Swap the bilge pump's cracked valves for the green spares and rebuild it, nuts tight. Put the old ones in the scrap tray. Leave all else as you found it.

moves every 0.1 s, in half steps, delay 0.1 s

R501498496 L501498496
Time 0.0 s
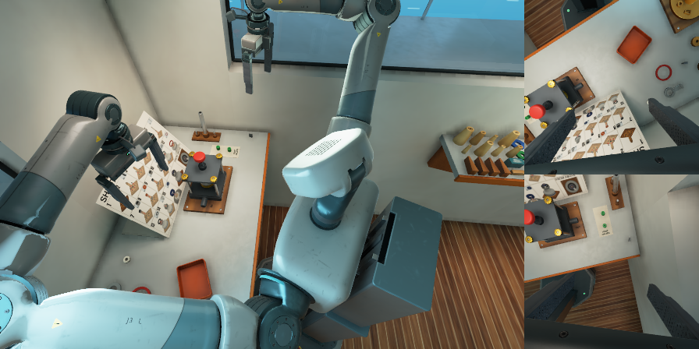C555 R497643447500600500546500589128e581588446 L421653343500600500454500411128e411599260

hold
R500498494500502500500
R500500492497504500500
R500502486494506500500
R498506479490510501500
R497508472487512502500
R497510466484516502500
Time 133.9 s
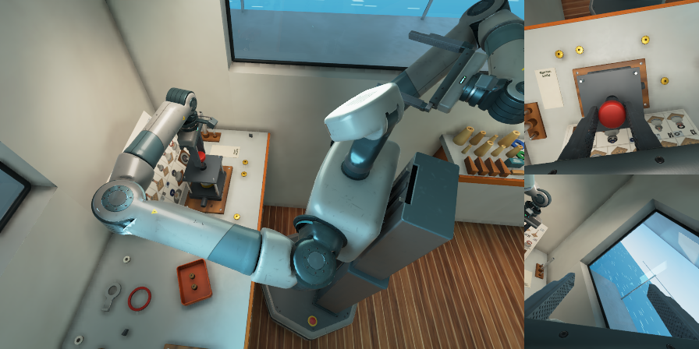C555 R584597404429508570548433557128e655590438 L442693398500600500491500400058e424628315

hold
L501480496
L501446496
L500424489500490500500
L498420476500468500500
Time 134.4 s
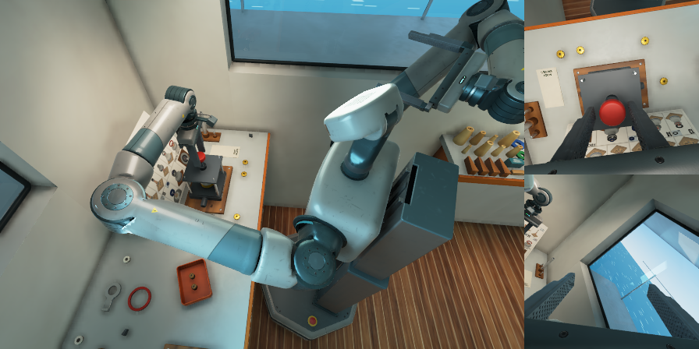C555 R584597404429508570548433557128e655590438 L442687397500600500492500400058e425624314

L497444449500448500500
L492474417500434500500
L491512395500430500482
L489548388500428500500
L491580395500428500500e484526400
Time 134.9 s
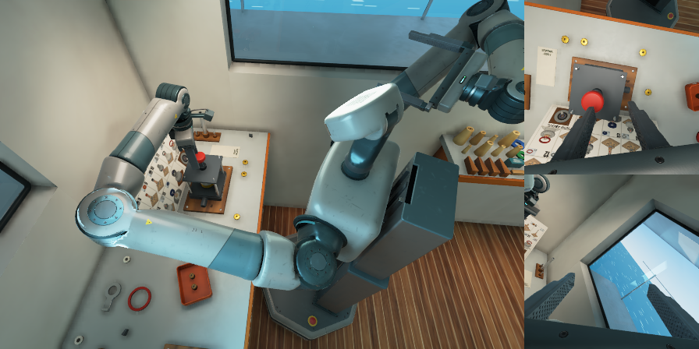C555 R584597404429508570548433557128e655590438 L441682386500600500526500404044e425620304

L492606408499428499500e484540414
L495620422499428499500e485548427
L497626432500426500500
L495630436500426500500
L495630439500426500500
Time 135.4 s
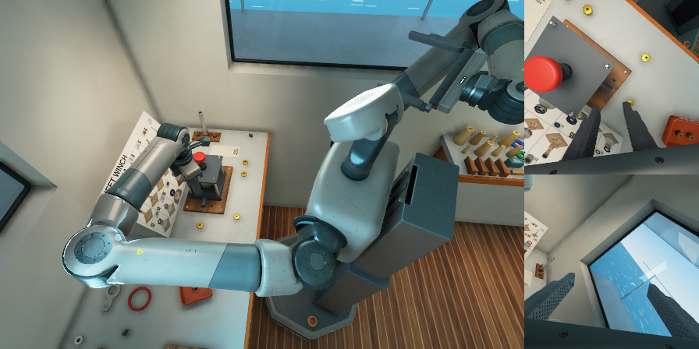C555 R584597404429508570548433557128e655590438 L439705368500600500572500431040e421630285

L497630438500428500500
L495630436500428500500e493568448
L497622438500428500500
L495612442500428500500
L498588453500438500500
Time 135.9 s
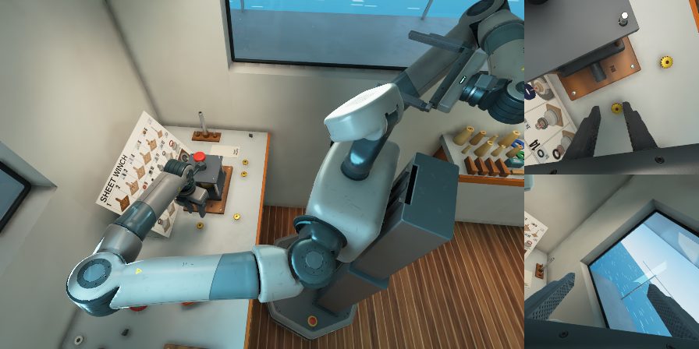C555 R584597404429508570548433557128e655590438 L437730357500600500596500472040e420643276

L500554469
hold
hold
L501500499500498500500
hold
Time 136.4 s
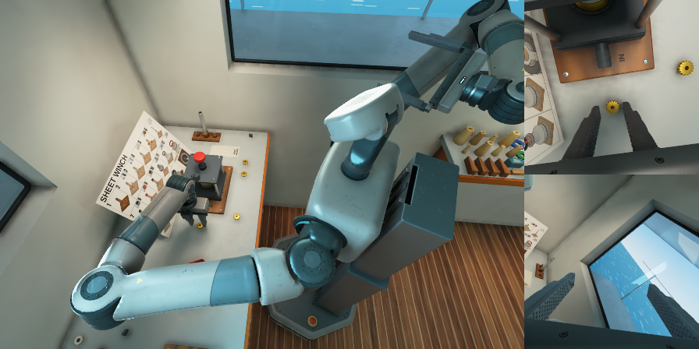C555 R584597404429508570548433557128e655590438 L437737353500600500599500490040e420648273

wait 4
L500498500
hold
hold
hold
L504516499
L506530497
L506538497
L504530499
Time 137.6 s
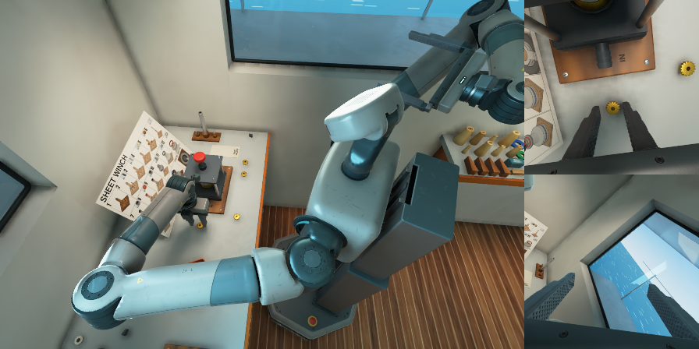C555 R584597404429508570548433557128e655590438 L437739353500600500599500490040e419649273

L503518500
hold
L501502499
hold
L501498499501500501460
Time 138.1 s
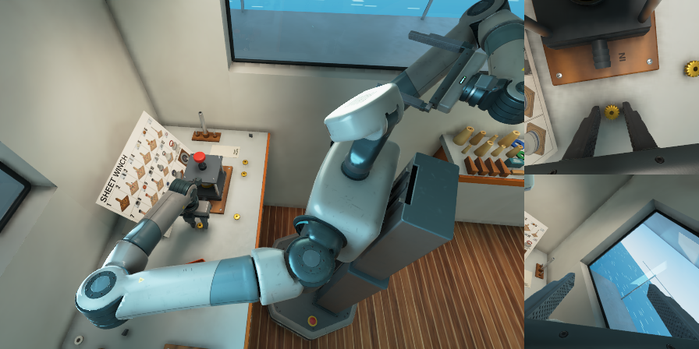C555 R584597404429508570548433557128e655590438 L438743353500600500599500490040e419651274

hold
hold
hold
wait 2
L501490499
L500474500500494500500e501480504
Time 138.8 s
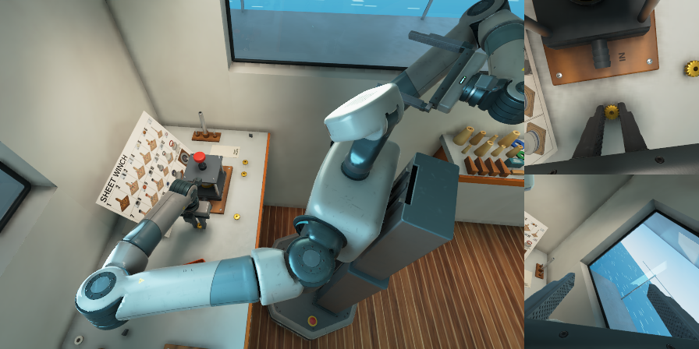C555 R584597404429508570548433557128e655590438 L438743353500600500599500490024e419652273

L499438507500470500500e501458501
L496400516500442500500e504438510
L492372531500420500500e504426518
L488360541499410499500e506420528
L485356552499406499500e507414538
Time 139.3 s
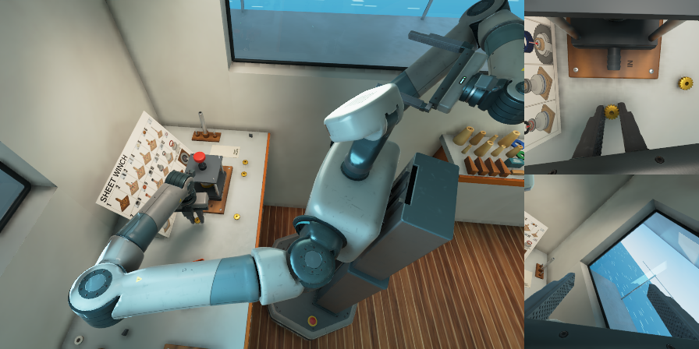C555 R584597404429508570548433557128e655590438 L437728356500600500598500519024e420641275

L482358558499404499500
L479364567500404500500
L476372578500402500500
L471396592500404500500
L467424605500402500500
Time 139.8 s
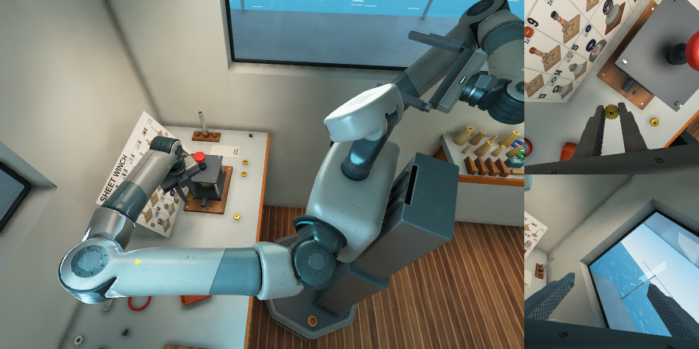C555 R584597404429508570548433557128e655590438 L432702368500600500567500574024e422625286

L470468599501404501500
L474504581500408503500e508486581
L483522551501432501500e505496552
L492522526501460501500
hold
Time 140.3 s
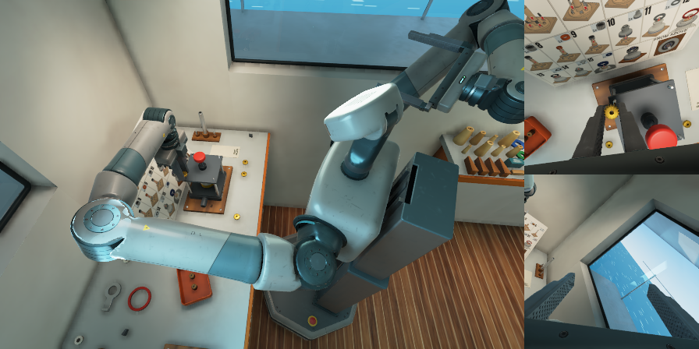C555 R584597404429508570548433557128e655590438 L427698384500600500515500599024e424622300

L500506500
hold
hold
hold
hold
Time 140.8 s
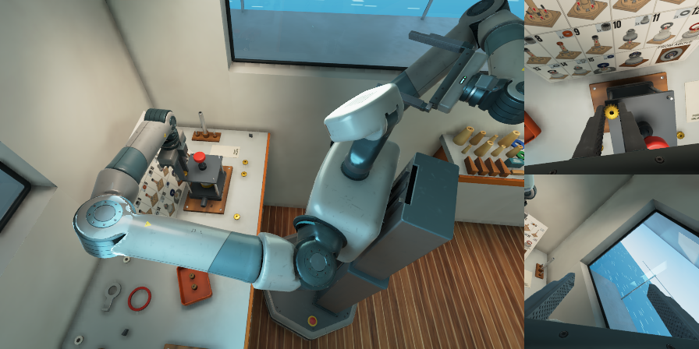C555 R584597404429508570548433557128e655590438 L427700385500600500511500599024e423622301

L501504496500516500500
L500510494500530500500
L499514496500544500500
L500514497500550500500
L500512497500552500500
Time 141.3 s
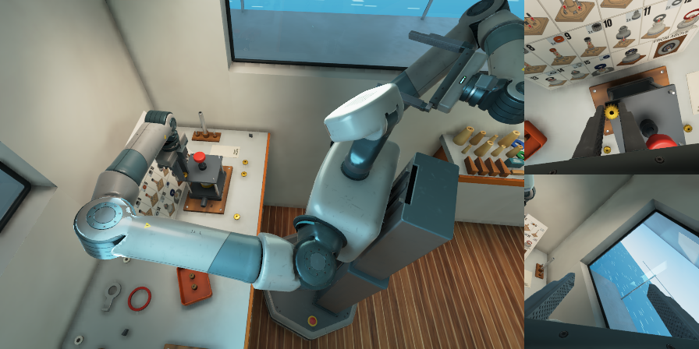C555 R584597404429508570548433557128e655590438 L426702385500600500529500596024e423624301

L501510499500550500500
L501506499501536501500
hold
hold
L500500497500504500500
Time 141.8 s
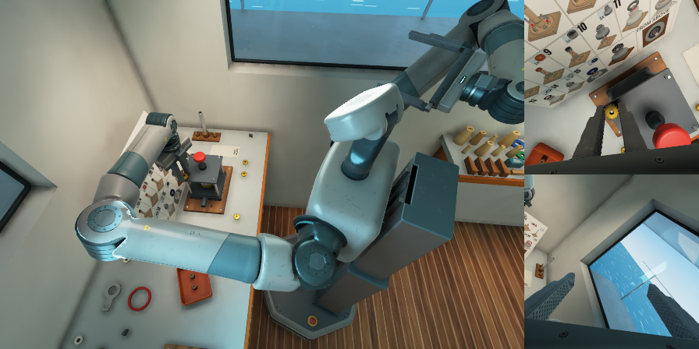C555 R584597404429508570548433557128e655590438 L427703385500600500550500587024e422626300

hold
hold
hold
L501500496500500500512
hold
hold
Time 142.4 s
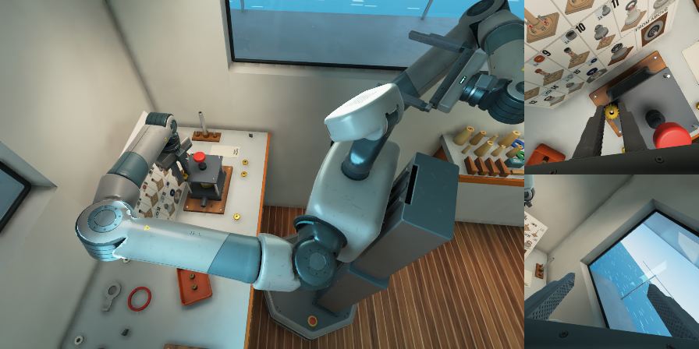C555 R584597404429508570548433557128e655590438 L426703385500600500551500586037e422627300

L501498499
L500498500
L490496507
L477496514
L468496519
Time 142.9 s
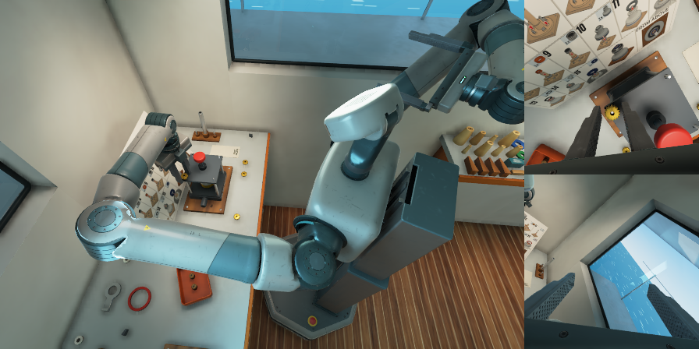C555 R584597404429508570548433557128e655590438 L425703386500600500551500586036e422627301

L465498519500500500494
L472498514
L483498509501500501464
L494498503
L503498497
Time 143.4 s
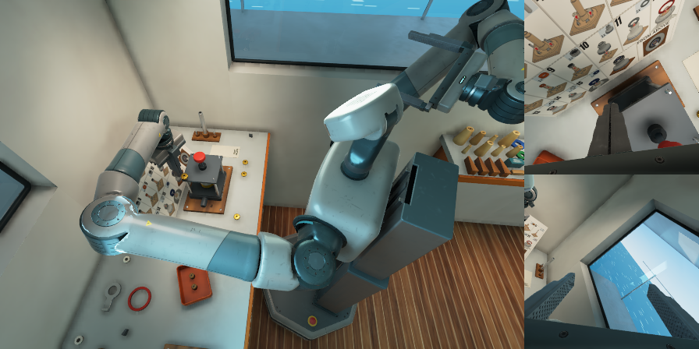C555 R584597404429508570548433557128e655590438 L420703388500600500551500586000e422628304

L513498493
L520498491
L530498501
L540498511
L555498507
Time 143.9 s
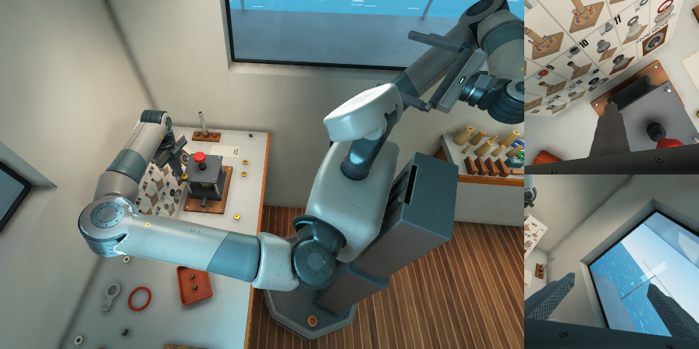C555 R583597404429508570548433557128e655590438 L422703388499600501551500586000e422627303

L566500490
L563500467e500492480
L552500439e498492465
L511500432497498497500
L478500434
